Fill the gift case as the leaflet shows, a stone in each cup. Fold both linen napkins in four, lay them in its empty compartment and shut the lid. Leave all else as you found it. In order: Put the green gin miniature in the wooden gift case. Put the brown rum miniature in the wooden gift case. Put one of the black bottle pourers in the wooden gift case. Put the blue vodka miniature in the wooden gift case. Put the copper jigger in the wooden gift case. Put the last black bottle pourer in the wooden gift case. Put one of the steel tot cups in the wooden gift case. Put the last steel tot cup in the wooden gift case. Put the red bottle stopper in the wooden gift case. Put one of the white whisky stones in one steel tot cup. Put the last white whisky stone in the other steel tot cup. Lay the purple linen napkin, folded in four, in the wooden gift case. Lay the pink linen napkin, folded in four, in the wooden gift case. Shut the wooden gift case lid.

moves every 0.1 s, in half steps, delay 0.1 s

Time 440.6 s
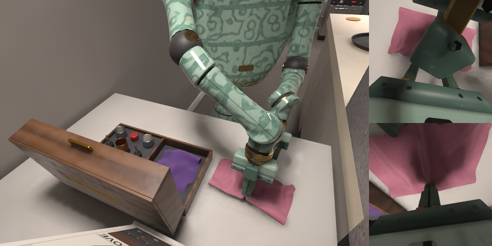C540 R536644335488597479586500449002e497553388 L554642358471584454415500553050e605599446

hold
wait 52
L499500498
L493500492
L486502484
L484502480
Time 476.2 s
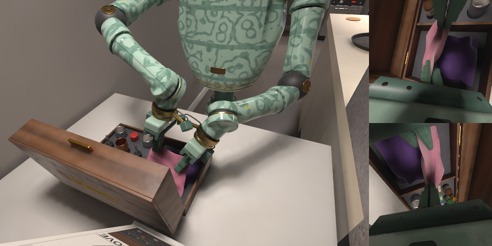C540 R470624364474596489458479412003e441542420 L488632349442581488539541582004e580589395

R503504508 L503504508
R502502506
hold
hold
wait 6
R501502504 L501502504
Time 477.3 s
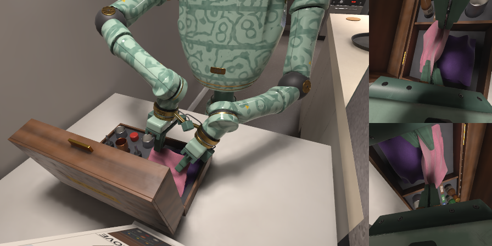C540 R471625365474596490458479412003e441543420 L488633350442581488539541582004e581590396

R505506509 L503504508
R507512512 L504506511
R508514516 L507508512
R509516518 L507510512
R509516518 L507510512
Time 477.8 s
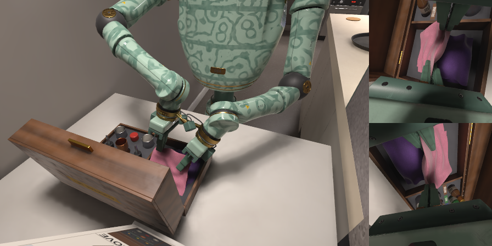C540 R472628368474596490458479412003e441545421 L489635353442581488539541582004e582591397

R508516516 L507510514
R508516516 L507510514
R510516516 L505508513
R510516516 L505508513
R508516516 L507506512
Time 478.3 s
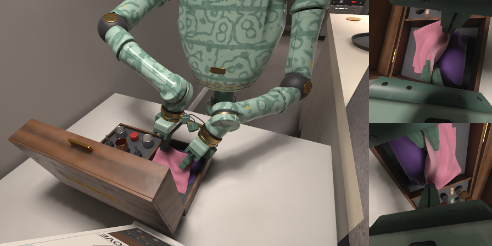C540 R475632372474596490458479412003e441548422 L491637356442581488539541582004e585593399

R508516516 L507506512502498499500
R507514514 L505506513
R507512512 L504504511500500500500
R505510509500498500500 L505502507
R505506507 L504502505
